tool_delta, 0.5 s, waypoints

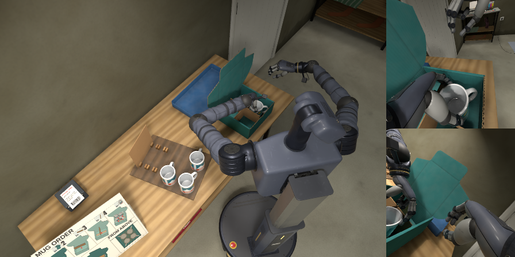R 407 1236 1165, -55 82 16, -79 -57 23, 17, tips 15 31 125, 24 63 125, 6 63 125, -10 40 66, -21 39 60. L 309 1353 1032, 39 92 -2, -3 0 -100, 78, tips 15 1 125, 24 -91 125, 6 -92 125, -10 -43 56, -22 -42 51. Base. Camera 1451, -5 84 54, 100 6 0

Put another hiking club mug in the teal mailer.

R501500500500500500499t500499500i500500500m500500500r500500499l500500500 L505523434490494522513t501504500i500492500m500492500r500502506l500502505 B500500500
